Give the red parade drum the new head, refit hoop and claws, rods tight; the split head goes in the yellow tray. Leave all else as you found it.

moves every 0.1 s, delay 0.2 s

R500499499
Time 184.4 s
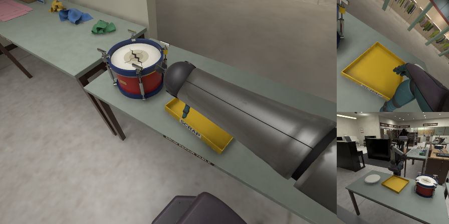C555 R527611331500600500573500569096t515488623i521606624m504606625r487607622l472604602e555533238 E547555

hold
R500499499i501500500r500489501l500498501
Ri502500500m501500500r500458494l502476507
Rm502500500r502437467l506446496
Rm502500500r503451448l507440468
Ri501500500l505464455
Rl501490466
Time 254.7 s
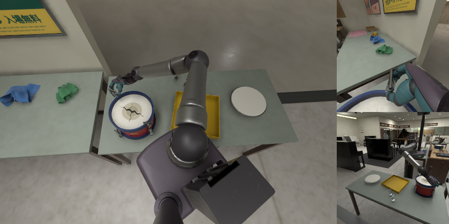C564 R417702380460579452425502566031t515524624i523569625m507570625r490543556l478542551e533620363 E467563

hold
R501476500
R503455500501501500500
R514446505501505500500
R529454509500510500500
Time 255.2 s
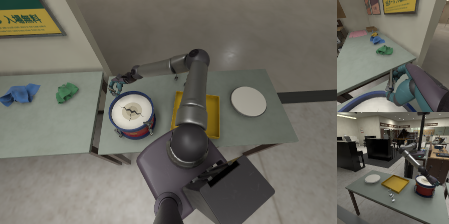C564 R417697380460579453425502566031t515524624i523569625m507570625r490543556l478542551e534615363 E467563

R546471515500515500500
R558484519500520500500
R566494522500522500500
R569499523500524500500
R569504523500524500500
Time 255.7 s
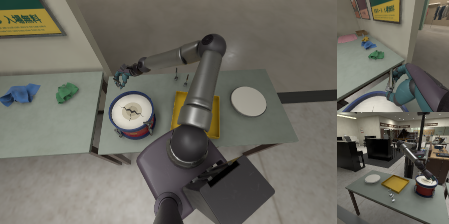C564 R434685386451579462440502580031t515524624i523569625m507570625r490543556l478542551e546597358 E467563

R569508523500524500500
R568511523500523500500
R568513523500523500500
R567514523500523500500
R567514523500523500500
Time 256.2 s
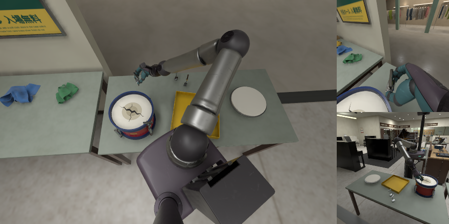C564 R460688397442579480470502595031t515524624i523569625m507570625r490543556l478542551e559590350 E467563

R567514522500524500500
R567514522500524499500e513494489
R566514522500524499500e510496491
R566513523500523499500e509497492
R566514523500523500500
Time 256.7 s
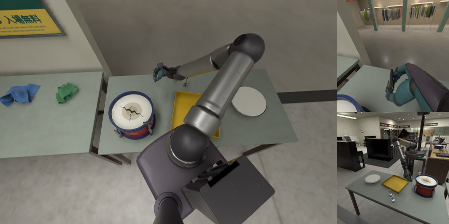C564 R487694407438579500502502600031t515524624i523569625m507570625r490543556l478542551e566588345 E467563

R566513522500523500500
R566514522500524500500
R565513522500524499500
R565514522500524499500
R565514522501524499500
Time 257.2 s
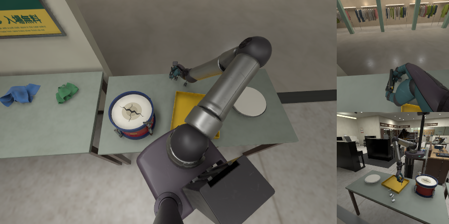C564 R513700418441579519534502594031t515524624i523569625m507570625r490543556l478542551e570589342 E467563

R565514523501523499500
R564515522501523500500
R561522521500522500500
R556530519500521500500
R548541517500518499500
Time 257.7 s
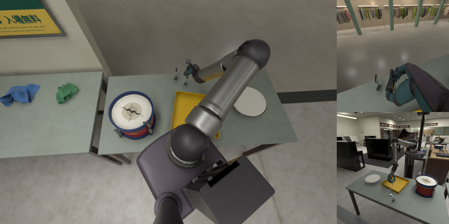C564 R540707428451579537562502579031t515524624i523569625m507570625r490543556l478542551e571593343 E467563

R542550515500516499500
R537556513500514499500
R533558511500513500500
R529556508500511499500
R523553506500509500500
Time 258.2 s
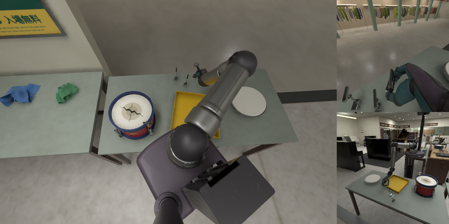C564 R558726435460579547578502563031t515524624i523569625m507570625r490543556l478542551e569611348 E467563

R515549504
R508545502
R504539500501502499500
R501533499
R500525499
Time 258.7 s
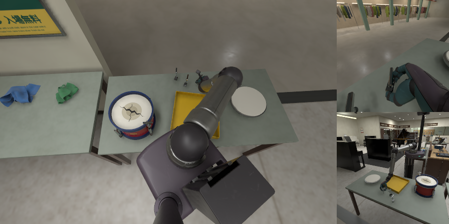C564 R564746437464579550582502557031t515524624i523569625m507570625r490543556l478542551e567632348 E467563

R500517499
R500509499500500500500
hold
hold
hold
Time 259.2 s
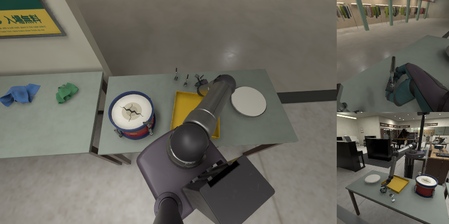C564 R564753437464579550583502556031t515524624i523569625m507570625r490543556l478542551e565640348 E467563

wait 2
Rt500509498i500496499m500496499
Rt499500500i499500500m500499500
Rt500498500i500502500m500502500
Rt500496500i500504500m500504500
Rt500491500i500510500m500509500r500499502l500499502
Ri500508500r500497503l500499504
Rt500495500m499505500r500498506l500499503
Rt500499500i500501500r500499504l501498503
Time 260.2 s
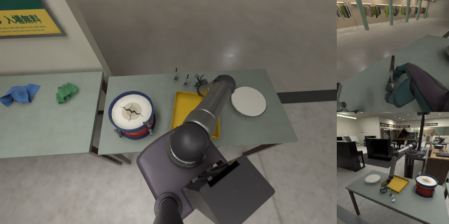C564 R564754437464579550583502556048t515515625i523578625m507578626r490541558l478541553e564640348 E467563

Rl501499503
Rr500500502l501499504
R501496497r500500502l500500503
R504490493r500500502
R509479486r500500502
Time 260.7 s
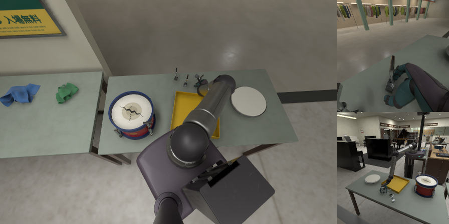C564 R564754437464579550583502556051t515514625i523579625m506580626r490540563l479539559e565639348 E467563

R514467479r500500502
R516457472500501500500t500505500i500495500m500495500
R515452466499502500500e528445486
R503454461498506499500t500505500i500495500m500494500
R486459457496511498500t500505500i500495500m500494500
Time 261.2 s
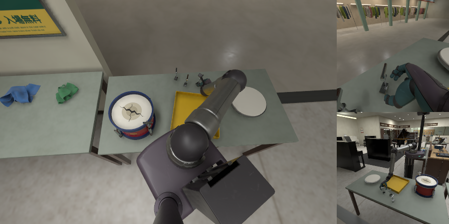C564 R569741429465579550583502555044t515517625i523576625m506576626r490540566l478539559e573625345 E467563

R468466454494516497500t500505500i500495500
R456471452492520496500t500502499i500499500m500499499l501500500
R450475450491522495500t500507499i500497500m500496499r500501499l501500499e458460523
R447476449490523496500t500503500i500499500m500498500r500501500l501500500
R445476448490523497500t500508498i500496499m500496499r500500498l500500499
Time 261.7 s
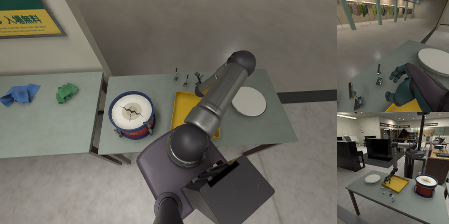C564 R559727412479584550593502536032t515524624i523571625m506570625r490540566l479539559e566604350 E467563

R444476448489523497500t500498500i500501500m500502500r500500501l500500501
R444476448489523498500i500501500e463482513
R444476448489524498500e467487511
R445477449489524499500
R444476449489524500500
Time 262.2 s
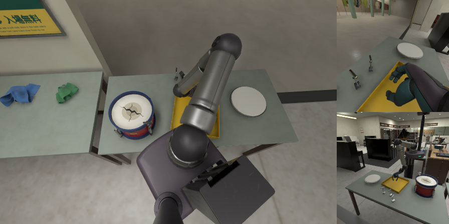C564 R539718392497591542600501505030t515525624i523570625m506570625r490540566l479539560e551594355 E467563

R444477450489524501500
R444477450490523502500
R445476450490523503500e479500506
R445476450490524503500e482503506
R446476450490524504500
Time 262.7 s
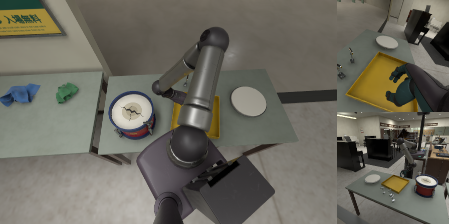C564 R518709372508595529596501472031t515524624i523570625m506570625r490540566l479539560e540592358 E467563

R446477451490524504500
R446477451490524505500
R446477451491524506500e487506504
R446477450491524507500e489508504
R446477450492524507500e490508504
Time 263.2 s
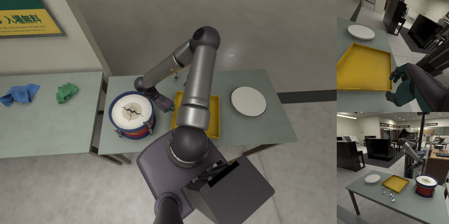C564 R497700352509599514582500443031t515524624i523570625m506570625r490540566l479539560e534593360 E467563

R446481450492524507500e489511505
R446488449492525508500
R454495457493521507500
R470498471
R485499486498507503500
